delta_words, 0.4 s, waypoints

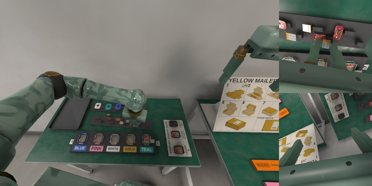R 282 185 206, 0 100 0, -98 0 22, 110. L -28 548 271, -5 100 -4, 98 4 -21, 24. Base. Camera 584, 0 74 68, 100 0 0

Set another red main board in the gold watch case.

R right 0 L down 1 close 11 B500500500
